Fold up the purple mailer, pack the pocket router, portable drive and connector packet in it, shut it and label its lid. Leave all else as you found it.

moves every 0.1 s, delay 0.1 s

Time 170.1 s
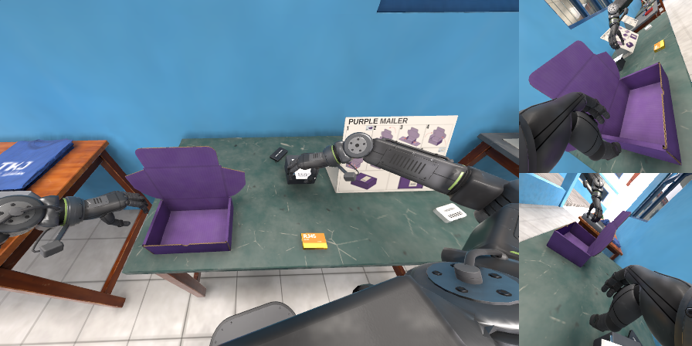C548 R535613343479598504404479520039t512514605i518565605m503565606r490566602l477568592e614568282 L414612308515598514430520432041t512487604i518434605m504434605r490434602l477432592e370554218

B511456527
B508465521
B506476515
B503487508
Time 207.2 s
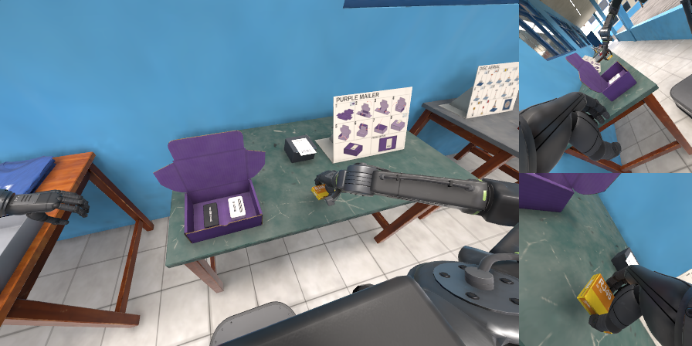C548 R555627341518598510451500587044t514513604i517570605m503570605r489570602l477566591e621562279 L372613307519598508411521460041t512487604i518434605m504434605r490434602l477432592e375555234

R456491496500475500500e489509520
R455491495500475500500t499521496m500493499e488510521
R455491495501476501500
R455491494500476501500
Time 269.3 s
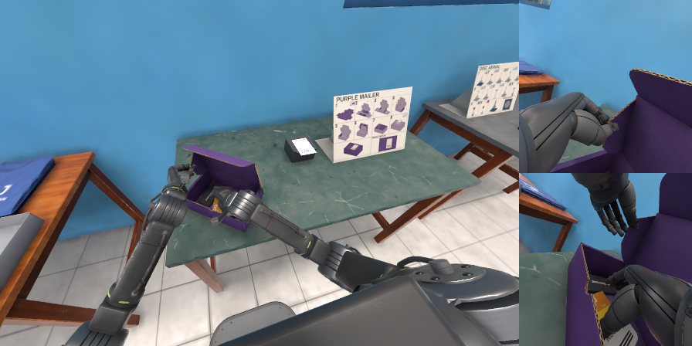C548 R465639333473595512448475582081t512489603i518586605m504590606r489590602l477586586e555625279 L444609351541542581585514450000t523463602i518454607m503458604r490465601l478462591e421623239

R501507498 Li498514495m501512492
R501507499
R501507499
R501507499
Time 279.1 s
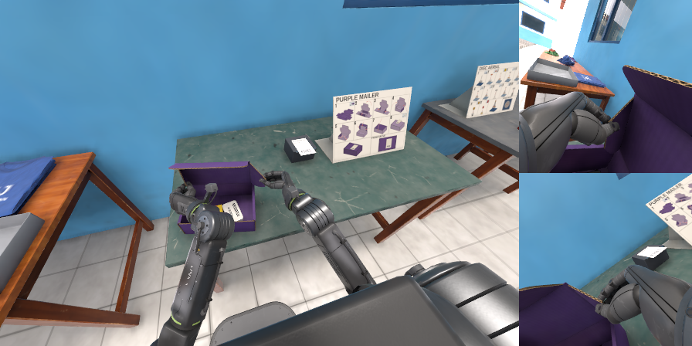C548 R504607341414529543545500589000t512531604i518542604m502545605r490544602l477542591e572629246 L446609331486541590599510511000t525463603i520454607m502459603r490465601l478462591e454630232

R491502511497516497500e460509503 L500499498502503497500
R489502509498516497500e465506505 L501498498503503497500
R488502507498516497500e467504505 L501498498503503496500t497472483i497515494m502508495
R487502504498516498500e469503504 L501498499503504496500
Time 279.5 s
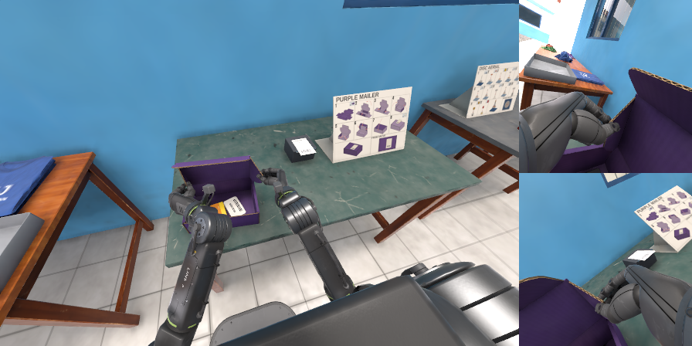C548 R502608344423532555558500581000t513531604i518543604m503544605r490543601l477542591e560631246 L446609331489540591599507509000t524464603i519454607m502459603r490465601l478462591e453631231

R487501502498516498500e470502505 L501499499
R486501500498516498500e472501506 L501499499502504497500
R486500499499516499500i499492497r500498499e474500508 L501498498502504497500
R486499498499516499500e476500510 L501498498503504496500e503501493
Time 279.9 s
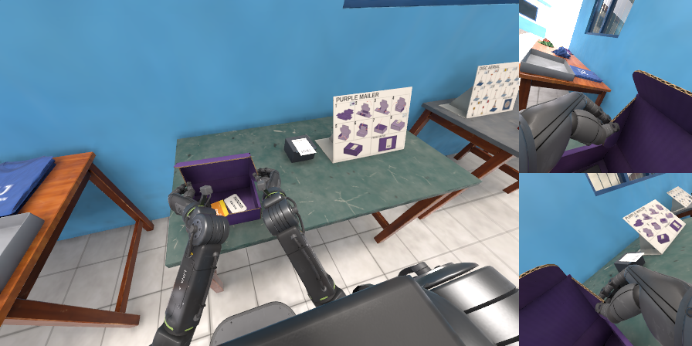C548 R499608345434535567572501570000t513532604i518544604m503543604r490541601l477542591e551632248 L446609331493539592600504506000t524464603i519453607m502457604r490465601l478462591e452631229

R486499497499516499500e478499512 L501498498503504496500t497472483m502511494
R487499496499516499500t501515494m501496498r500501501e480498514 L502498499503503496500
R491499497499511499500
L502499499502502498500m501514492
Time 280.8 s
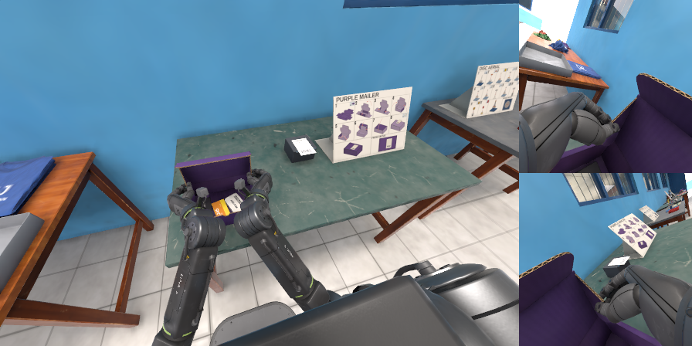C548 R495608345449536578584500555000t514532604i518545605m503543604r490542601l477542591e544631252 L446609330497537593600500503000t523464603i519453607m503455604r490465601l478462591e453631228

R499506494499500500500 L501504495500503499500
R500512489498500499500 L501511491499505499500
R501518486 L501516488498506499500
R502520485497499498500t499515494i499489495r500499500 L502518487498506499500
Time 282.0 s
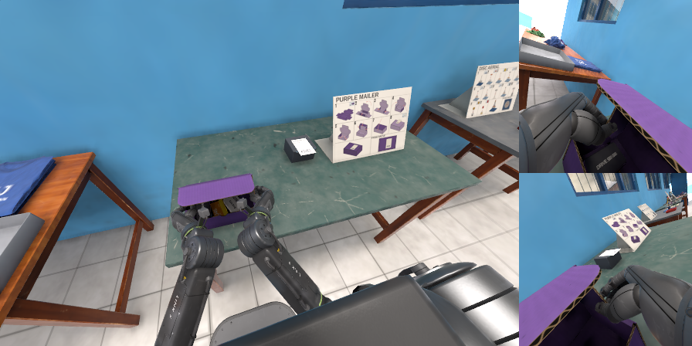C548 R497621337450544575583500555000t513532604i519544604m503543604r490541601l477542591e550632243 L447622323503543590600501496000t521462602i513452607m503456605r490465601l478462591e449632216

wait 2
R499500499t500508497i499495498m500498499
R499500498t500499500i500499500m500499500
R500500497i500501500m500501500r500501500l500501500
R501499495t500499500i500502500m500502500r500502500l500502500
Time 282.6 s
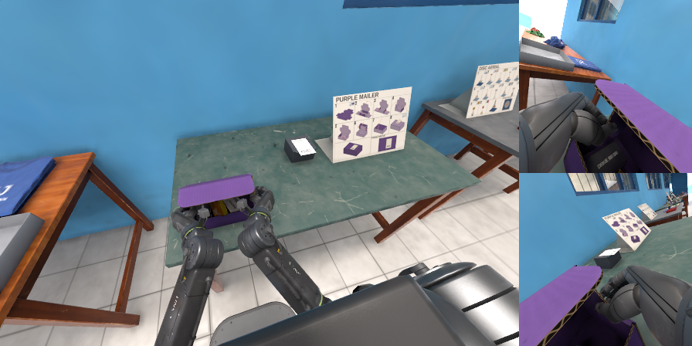C548 R497621337450544575583500555001t513531604i519545605m503543605r490541601l477542591e550631243 L447622323503544590600501496000t521462602i513452607m503456605r490465601l478462591e449632216

R503498488t500499500i500502500m500503500r500503500l500503500
R506496481t500497500i500503500m500503500r500504500l500504500
R508496475t500493500i500508500m500510500r500510500l500511500
R513495475r500508500
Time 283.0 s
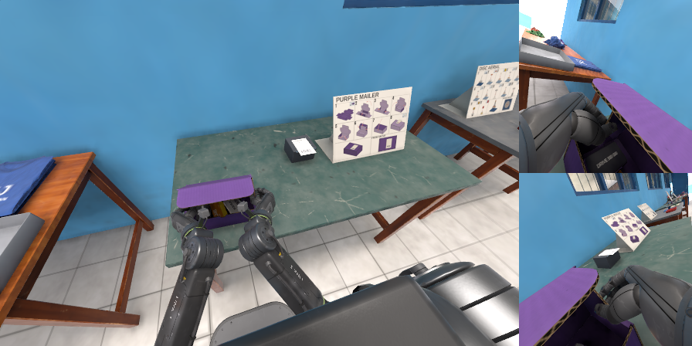C548 R498621333450544574583501556006t513529604i519548605m503546604r490544601l477546591e552631239 L447622323503544590600501496000t521461602i513452607m503456605r490465601l478462591e450632216

R530496485i499506501r500508501e529496485 Lt499475485i503519493m501514491
R547495497500499500500i499503501m500503501r499506501l500505500e544495493
R548493508500493499500e554493506
R537489514501487497500t499500501e556491517 Li500518493
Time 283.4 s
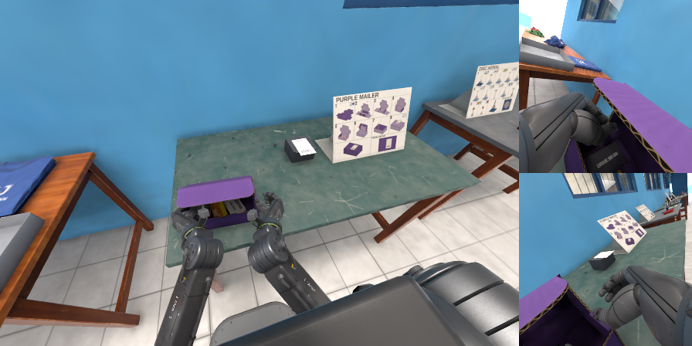C548 R508620329449544574583501556019t513523604i518555605m503555605r490554602l477556591e564630236 L447622323503544590600500496000t523462602i517453607m504457604r490465601l478462591e450632216

R522485517502481495500
R512483518502478494500 Lt497474484i498516494
R505482518502476494500 Lt496474484m500497504
R501481517502475494500 Li493520492
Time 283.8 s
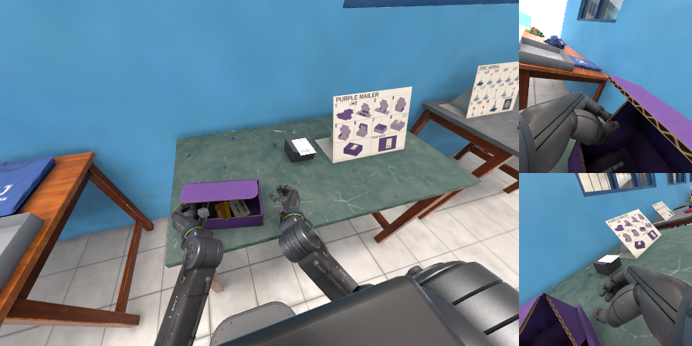C548 R515615334436547561567495574019t512523605i518555606m503555605r489556602l477557591e581625245 L447622323504544590600500496000t522460601i519449608m504469597r490465601l478462591e450632216

R498480515503475493500e548472545 Lt499477485i497523491m500494505
R496478514503476492500t500498500i500502500m500502500r500502500l500502500e545467546 Li499525490m500498501
R494477513503476492500t500493500i500508500m500508500r500508500l500508500e541463547 Lm500500499
R493476511503476491500t500487500i500513500m500513500r500513500l500513500 Li496524491m500499500
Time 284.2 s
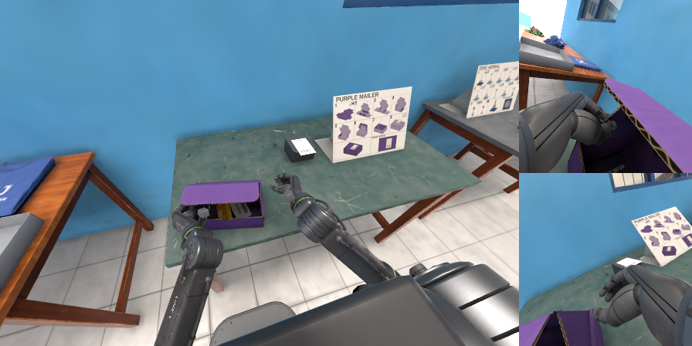C548 R514609339426551543544488589023t512521605i518557606m503557605r489558602l477559592e595616260 L447622323504544590600500496000t522459601i518449608m504464601r490465601l478462591e449632216

R491475508502476491500t500483500i500517500m500515500r500513500l500514501
R489474506502476490500t500481500i500518500m500517500r500517500l500516498 Li498525490
R486474504502477490500t500485500i500514500m500514500r500514500l500512497
R484473501502477489500
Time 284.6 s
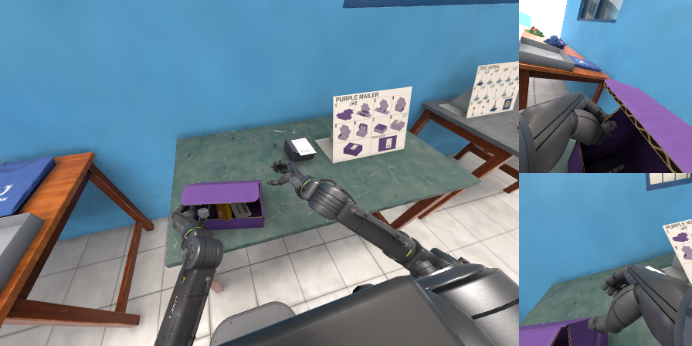C548 R510601341422558524517483597064t512501605i518578606m503577606r489577603l477578591e604603274 L447622323504544590600500496000t522459601i518449608m504464601r490465601l478462591e449632216

R481474498502477488500
R478475496501477488500
R475477495500478487500
R471479493500478487500 Lt501478486
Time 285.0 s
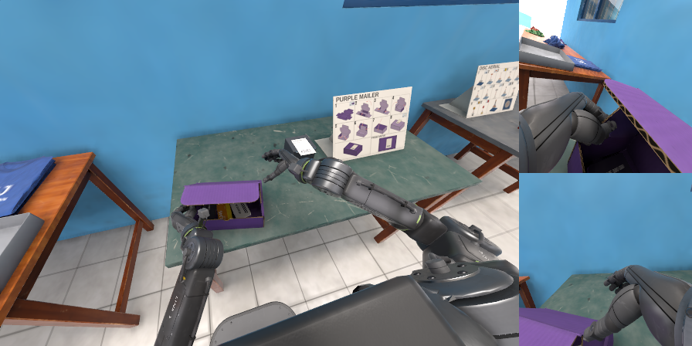C548 R504594340427568506491481598071t512497605i518581606m503581606r489581602l477580590e604593286 L447622323503544590600500496000t522459601i518449608m504464601r490465601l478462591e449632215

R468482491499478486500
R465485489499478486500
R462489488498478485500
R459492487498479484500
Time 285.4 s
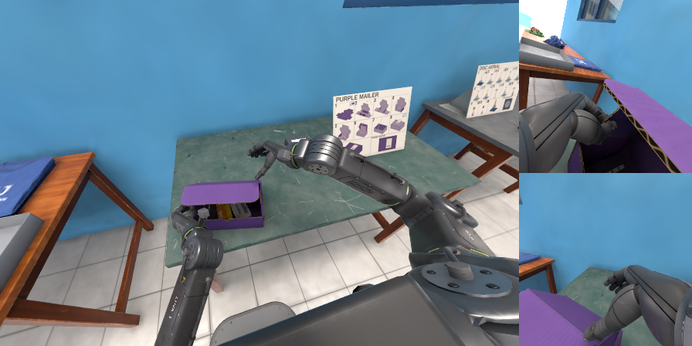C548 R495590337437577491468485594071t512497605i518581606m503581606r489581602l477580590e595590299 L447622323503544590600500496000t522459601i518449608m504464601r490465601l478462591e449632215

R457495486497479484500e455482541
R455499485496480484500e455473540
R453502484495480484500e455466538
R452506484495481484500e453465534
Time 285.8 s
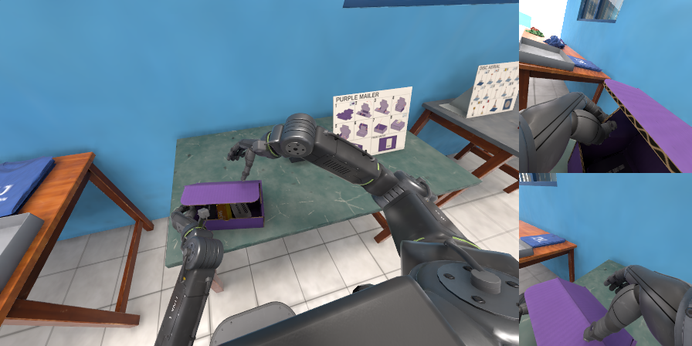C548 R481589332458587473443498582071t512497605i518581606m503581606r489581602l477580590e581583312 L447622323503544590600500496000t522459601i518449608m504464601r490465601l478462591e449631215

R450512484494482485500e448464530
R452516485495483486500e448467524
R465514489496488490500e462477515 Lt502478486i498526489m500499501
R480508493
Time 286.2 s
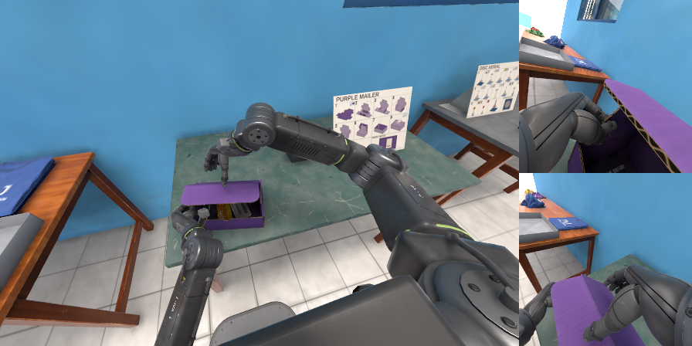C548 R468593327477590462430512571071t512497605i518581606m503581606r489581602l477580590e565572320 L447622323503544590600500496000t522459601i518449608m504464601r490465601l478462591e450631215

hold
hold
hold
hold
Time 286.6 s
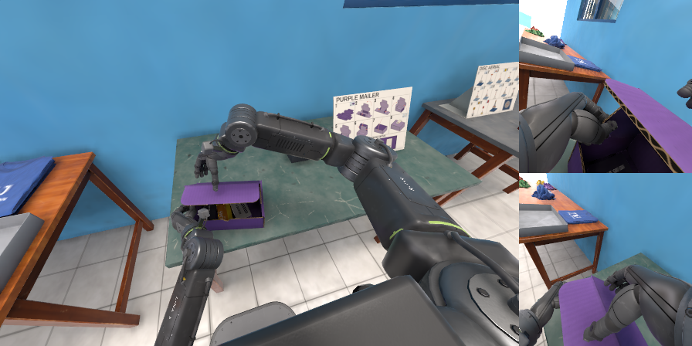C548 R465595326481590461428514568071t512497605i518581606m503581606r489581602l477580590e563571321 L447622323503544590600500496000t523460601i518450608m504464601r490465601l478462591e450631215

hold
R504504497499506500500e506496500
R509508494499512499500e511491500
R512511492498516498500e514493499
R512512491498516498500 Lt501483491i498520493
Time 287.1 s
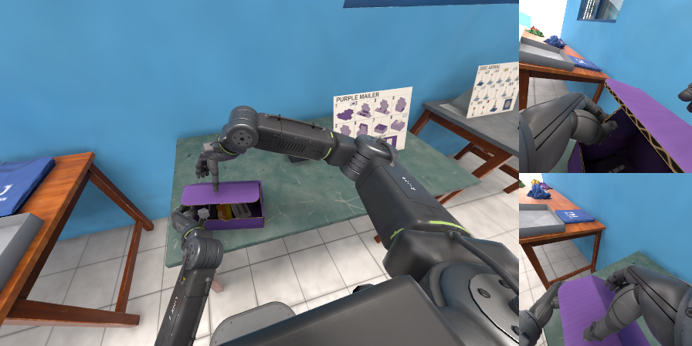C548 R467596325478590462435516575071t512497605i518581606m503581606r489581602l477580590e566569321 L447622323504544590600500496000t523460601i519450608m504464601r490465601l478462591e450631215

R508514493498512499500 Lt500494497i499507498
R504515495499507499500 L499499498t500501500i499499500
R502511498 L499499497i499498500m500499500r500498500l500498500
Rr500499500l499500500 L499499495t499501500i499498500m500498500r500497500l500497500
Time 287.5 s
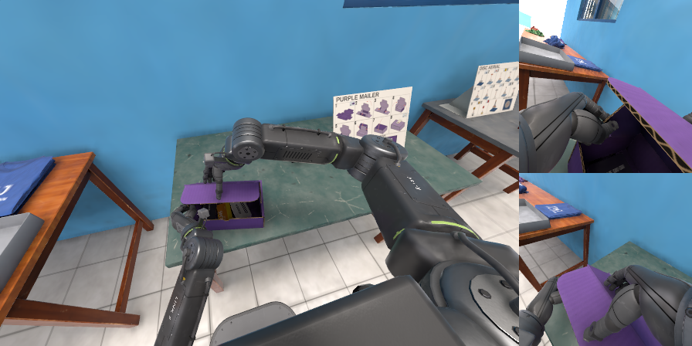C548 R468601324475589463444518581071t512497605i518581606m503581605r489581602l477580590e568571320 L447622323504544590600500496000t523461602i519448608m504463602r490465601l478462591e449632215

Rt500508501i500496501m500497500r500501500l500501499 L499498488t500502500i499498500m500497500r500496500l500496500
Rt500509501 L500497480t498506500i499495499m500492501r500493500l499492501e495499484
Rt500510501i499495501 L499496474t493516501i499490499m500485502r499486501l498486501
Rt500508500i499495500m500497500 L496495473t492515502i500494499m500485503r499483502l498486501
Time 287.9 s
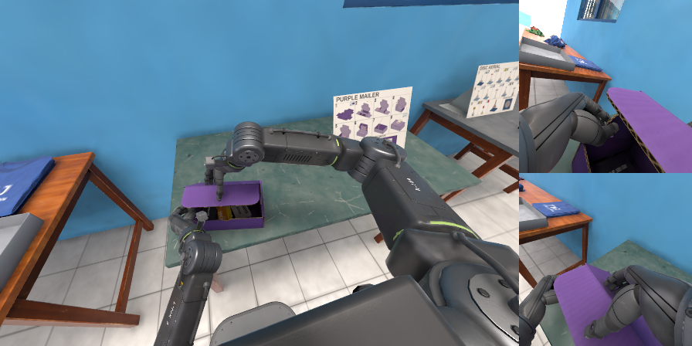C548 R469602324475589463444518581062t513505606i518579606m503579605r489581602l478579590e568571320 L447621317504544590600500496006t521468602i518443607m504456602r490457601l477453592e448631210

Rt500507500i499494500 L479494478t493510502i500499498m499489502r500487501l500490500
Rt500507500i500494500 L462493485500501501500t496501502i500505499m499496502r500495500l501496500
Rt500502500i500497500 L459492500499507504500t497499501i500505499r500499500
R499500499t500497500i500499500m500501500 L466490514498513507500e464496505
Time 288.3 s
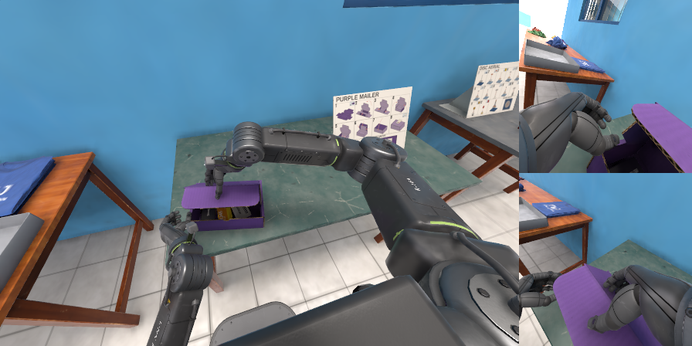C548 R469601324475589463444518581052t513511606i517576606m503577605r489582602l478579590e568571320 L438619312505544589600501494020t514476605i518444606m503445605r489445602l477443592e441630205

Rt500494500i500501500m500502500 L478488524497518509500
Rt500492499i500502500 L486488528497521510500
Rt500489499i500506499m500503500 L491489530497523511500
Ri500506499 L494490531497523511500
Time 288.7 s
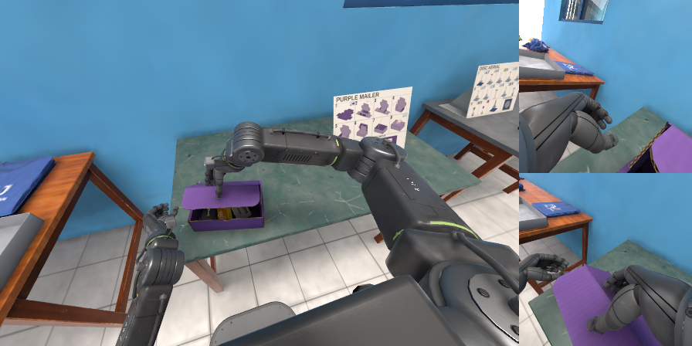C548 R469602324475589463444518581060t513505606i517577606m503579605r489582602l478579590e568571320 L433616320517548586597509476018t513476605i518445605m503446605r489445602l477444592e428628210

Ri501505499 L495492531497524511500
L498494531497524511500
Ri500499500 L500495531497524511500e451474528
L501497531497523511500e454472530
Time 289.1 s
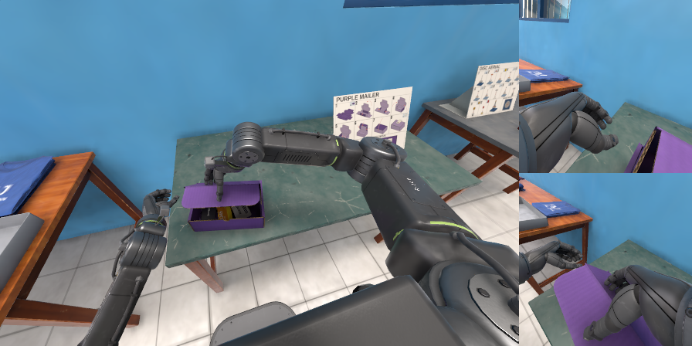C548 R469602324475589463444518581071t513498605i518582605m503581605r489582602l477580590e568571320 L433614331534555576583520448018t513476605i518445605m503446605r489445602l477444592e413622218

L503498530497523511500e458470531
L504500530496524511500e463469532
Rm501500500 L505501529496524511500e467468533
L506502529496524511500e471466534
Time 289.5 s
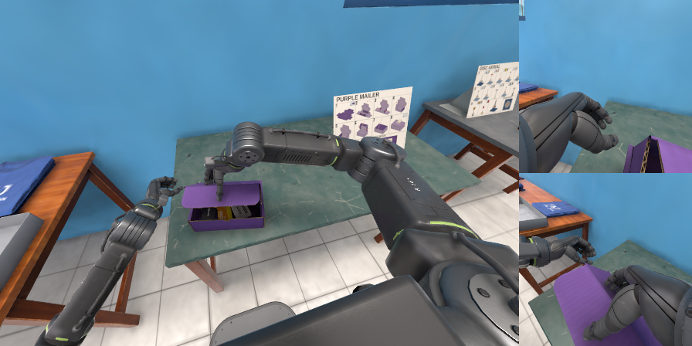C548 R469602324475589463444518581071t513498605i518581605m503581605r489582602l477580590e568571320 L434614339544561566567526430018t513476605i518445605m503446605r489445602l477444592e400612228

L508503528497524511500e475465535
L509504527497523511500e479464536
L510505526497523511500e482463538
Rm499500500 L511506525496523511500e486463539
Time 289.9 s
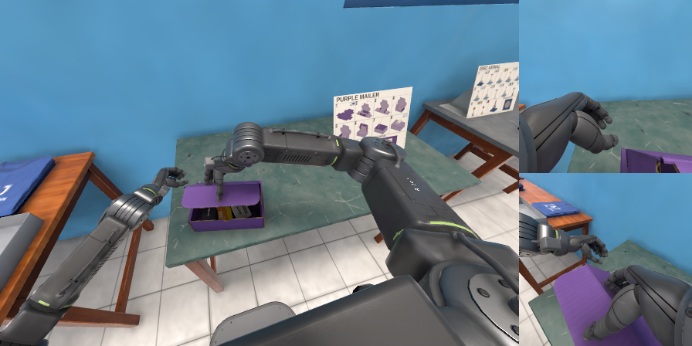C548 R469602323475589463444518581071t513498605i518581605m504581605r489582602l477580590e568571320 L438617349552570548540530413018t513476605i518445605m503446605r489445602l477444592e393602239

L513507524496524511500e490461541
L513508523496524511500
L514508522497524511500
L515509521497523511500
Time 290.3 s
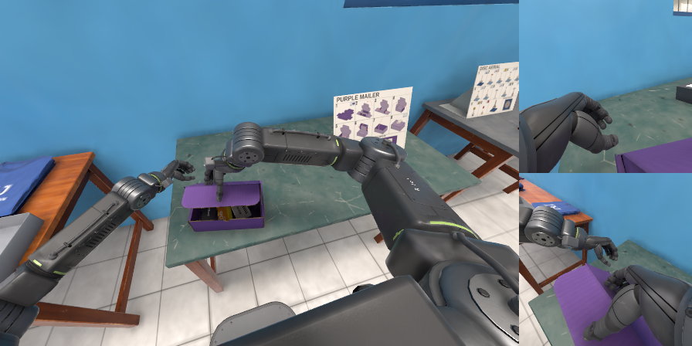C548 R469602323475589463444518581071t513498605i518581605m503581605r489582602l477580590e568571320 L442619355554577533515530406018t513476605i518445605m503446605r489445602l477444592e391590252

L516509519497523512500
L518510517497523512500
L520510514497523511500
Rm501500500 L522511511497524511500
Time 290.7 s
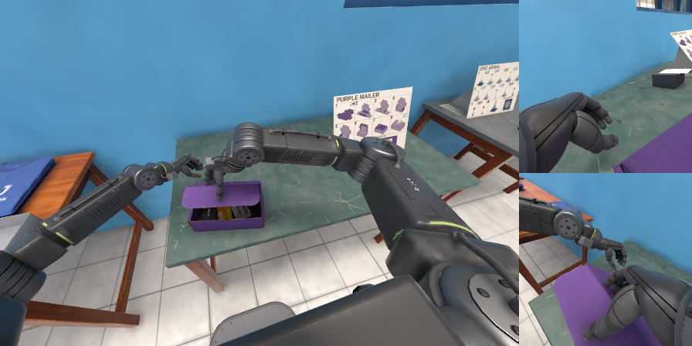C548 R469602323475589463444518581071t513498605i518581605m503581605r489582602l477580590e568571320 L447624362550586514484525405018t513476605i518445605m503446605r489445602l477444592e396584263

L523511508497524510500
Rm501499500 L523513505497524510500
Rm500499500 L523513503497524510500
L523513501497523511500
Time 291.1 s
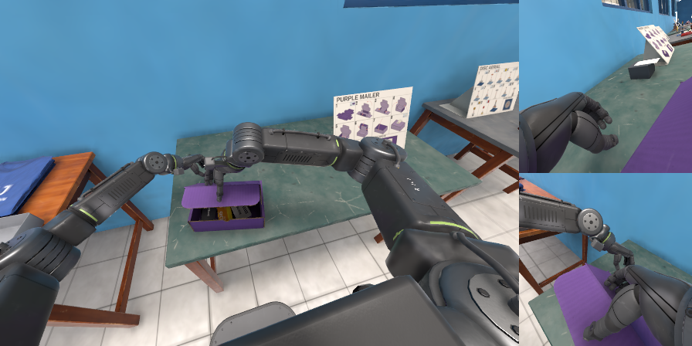C548 R469602323475589463444518581071t513498605i518581605m504581605r489582602l477580590e568571320 L454628364542591499457519412018t513476605i518445605m503446605r489445602l477444592e406585273

L523512498497523511500
L523512496497523511500
L524512495497523511500
L524512494497521510500
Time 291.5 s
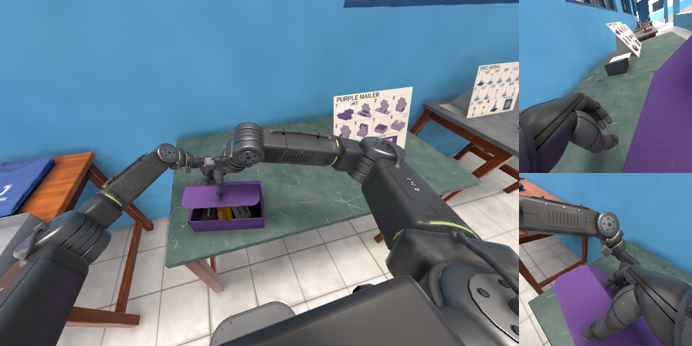C548 R469602323475589463444518581071t513498605i518581605m504581605r489582602l477580590e568571320 L461633363529595487434510426018t513476605i518445605m503446605r489445602l477444592e417583281

L518509495498515507500e529491517
hold
L504500498500503502500
Rm499499500 L501499498
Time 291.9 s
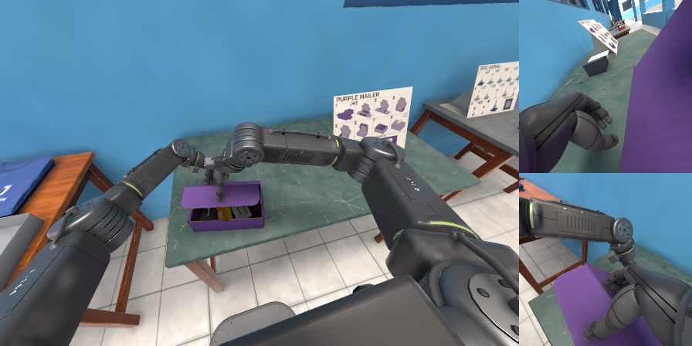C548 R469602323475589463444518581071t513498605i518581605m504581605r489582602l477580590e568571320 L465635362521596481424504435018t513476605i518445605m503446605r489445602l477444592e423581285

hold
L500499498
R501502498504500502500 L501500494
R501506498510500504500 L502502488500498500500
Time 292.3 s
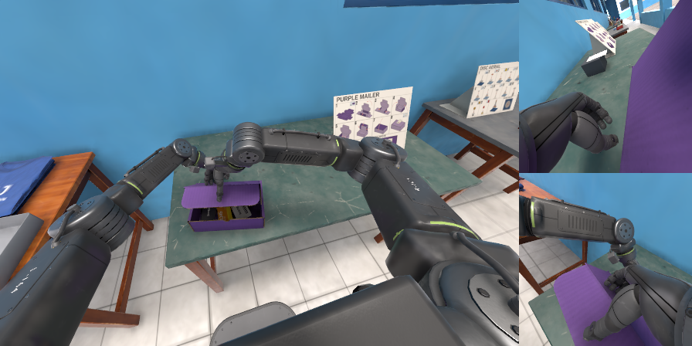C548 R469602323474590465444516581070t513498605i517581605m503581605r489582602l477580590e568571319 L465635361520596482424504435018t513476605i518445605m503446605r489445602l477444592e423581285

R502511497516500507500 L503503485
R502513496520500508500m501500500 L502501487
R503515496521500509500t499501500i500498500m501499500r500497500l500499500
R503515496522500509500t499507501i500495501m500498500r500493500l500496502 L501500496
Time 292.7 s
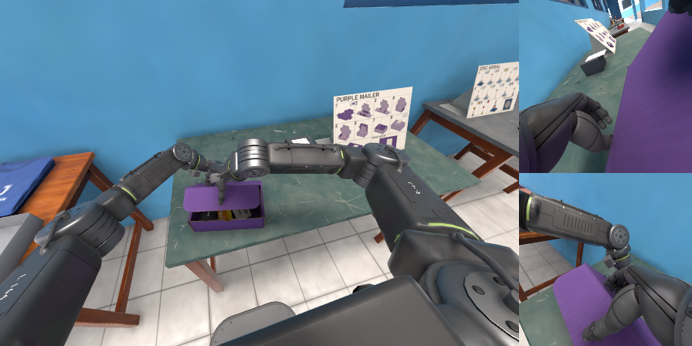C548 R469606323466593484444494582070t514497605i517580605m504580605r489580602l478579590e572576317 L466636358521596482425504434018t512475605i518445605m503446605r489445602l477444592e418583282

R503517497522501508500t499508501l499497501
R503519497523502507500i500496501m500498500l499498501
R503521498523503506500 Lt502501500
R503522499523504506500i500497500r500499500e505527486
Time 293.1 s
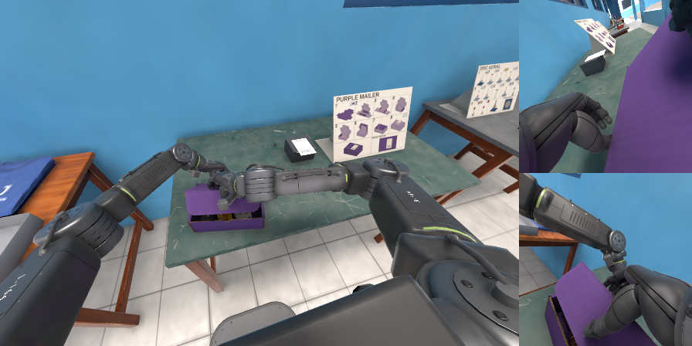C548 R470611324460591505446472579065t514500605i518577606m503578605r489575602l477576591e575584313 L466636358521596482425504434017t511475604i518445605m503446605r489445602l477444592e418583282

R504521500523505506500t499505500m500499500e504527485
R504520501523506506500l500499500e503529483 Lt503502500
R504518499519505505500t498505500i500499500m500499500r500499500
R503517496i500498500m500498500r500498500l500499500
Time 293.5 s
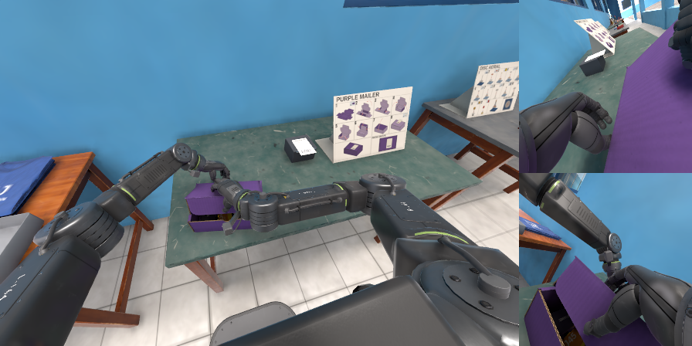C548 R471617325455585528453451573060t515503605i518575606m503577605r489574602l477575592e577592309 L466636358521596482425504434017t511475604i518445605m503446605r489445602l477444592e418583282

R502515494t498505500i500497500r500497500l500498500 Lt503502501
R502514493m500498500 Lt504503501
R501512493i500496500m500498500
Ri499495500r500499500l500499500
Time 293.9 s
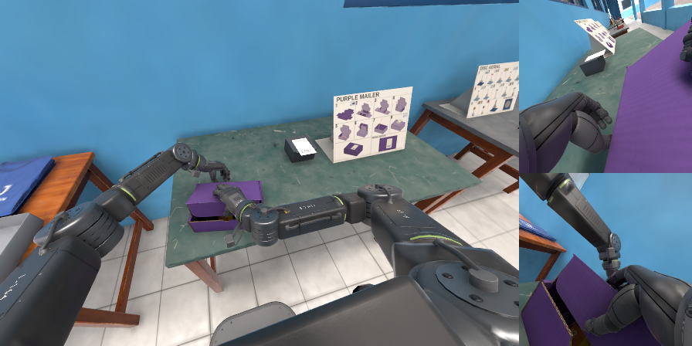C548 R472621323454583533454446571059t515504605i518576605m503576605r489572602l477573592e577597306 L466636358521596482425504434018t512475604i518445605m503446605r489445602l477444592e418583282

Ri499494500m500498500
hold
hold
hold
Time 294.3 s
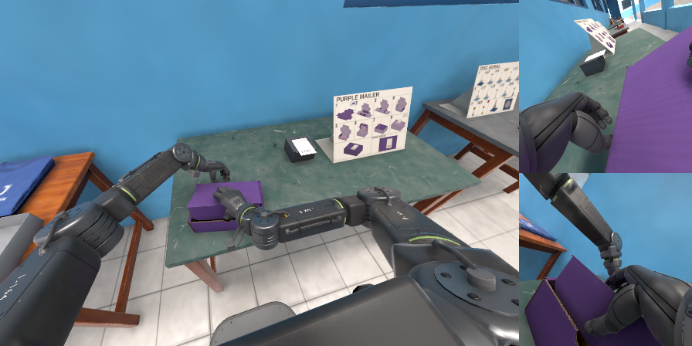C548 R472622322454582533454446571059t515503605i518576605m503575605r489572602l477572592e577597305 L466636358521596482425504434018t513476605i518445605m503446605r489445602l477444592e418583282

R504504493494502496500t499503500i500498500m500499500
R508508487489503493500t500501500i500501500m500500501r500499500
R508513483487503491500t500499500m500501500r500501500l500501500
R506517484488501492500 L498497500t499500500
R503519486490500493500t500498500i500501500m500500499r500501500l500502500e495500502 L489485504t498499500
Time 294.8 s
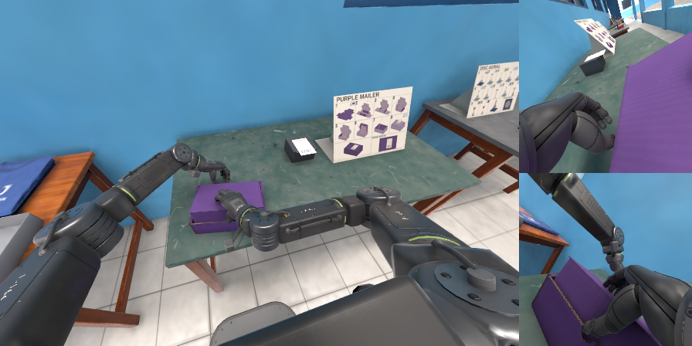C548 R474625318461589525453458578062t515503605i518577605m503578605r489574602l477573592e576598305 L466636358521596482425504434020t515477605i518445605m503446605r489445602l477444592e418583282

R502520489491500495500t500501500m500499500r500499500l500501500 L477471509
R501515493t500501500 L467459508t498499500
R500507495497500498500t500501500r500497500 L463456504
R500493496m500498500 L473467499
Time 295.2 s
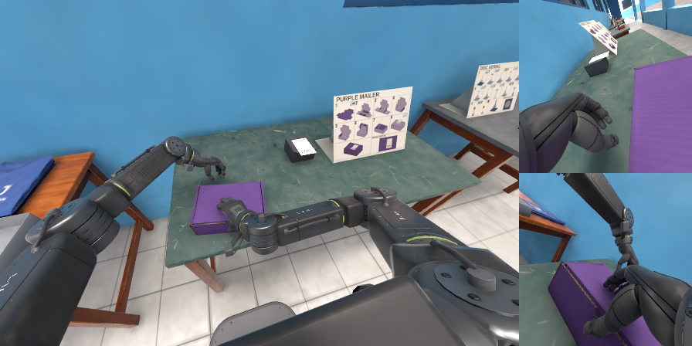C548 R474631315465592518451466580062t515503605i518577605m503578605r489576602l477574592e576598305 L457626361521596482425504434018t513476605i518445605m503446605r489445602l477444592e415578282

R500482496r500496500 L484481498
R500481497t499499500i500501500m500501500r500499500l500502500
Rt498498500r500505500l500504499 L499497499
Rr500506500l500504499
